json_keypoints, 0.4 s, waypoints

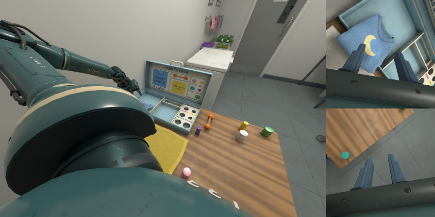R 500 -221 359, 31 34 -89, 94 0 33, 29. L 263 647 155, 40 26 -88, 88 -39 29, 58. Base. Head 55 42. Camera 77 68 562, 43 61 -67, 82 -57 0
{"right": {"points": [461.9, -261.4, 465.8, 476.3, -220.8, 351.1, 522.9, -220.8, 367.6]}, "left": {"points": [214.5, 615.9, 260.2, 296.9, 631.7, 166.0, 228.6, 662.0, 143.6]}, "base": [0.0, 0.0, 0.000], "head": [0.961, 0.732]}

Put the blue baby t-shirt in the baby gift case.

{"left": {"points": [236.8, 632.0, 261.2, 312.4, 628.8, 158.8, 248.4, 683.2, 145.1]}, "base": [-0.1, 0.0, 0.000], "head": [0.959, 0.732]}
